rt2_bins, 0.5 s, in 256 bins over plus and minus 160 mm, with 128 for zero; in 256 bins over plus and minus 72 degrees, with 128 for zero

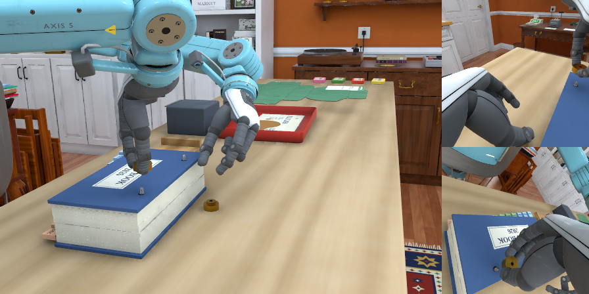R 557 -88 120, 0 0 -100, -59 80 0, 17, tips 15 31 124, 23 61 125, 6 64 125. L 618 45 80, -40 -49 -77, -77 63 -1, 23, tips 15 -21 124, 15 -73 126, 6 -43 74. Base. Camera 835 -640 309, -27 92 -27, 96 28 -2

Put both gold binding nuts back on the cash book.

0 128 128 128 128 128 128 250 128 128 128 128 128 128 128 128 128 128 128 100 127 127 141 195 128 128 128 128 128 128 128 128 128 128 128 128
